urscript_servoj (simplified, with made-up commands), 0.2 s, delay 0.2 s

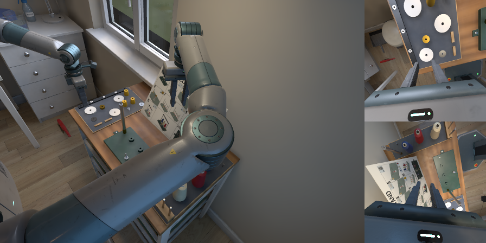R joints 101 11 -84 71 -83 101 -3, 680 -10 300, 0 1 -100, -90 43 0, 32. L joints 101 76 -115 123 -96 77 -138, 453 436 81, 0 0 -100, -8 -100 0, 43. Torso joints 654. Base. Camera 269 -418 798, 52 46 -72, 75 -64 13
right: servoj([1.7570, 0.1877, -1.4608, 1.2369, -1.4417, 1.7557, -0.0542])
right: rq_move(190)
left: servoj([1.7633, 1.3347, -1.9989, 2.1467, -1.6722, 1.3436, -2.4106])
left: rq_move(170)
set_torso([0.654])
set_base([0.000, 0.000, 0.0000])

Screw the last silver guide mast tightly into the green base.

right: servoj([1.7271, 0.2532, -1.4563, 1.0964, -1.5049, 1.7670, -1.1378])
set_base([0.000, 0.000, 0.0004])
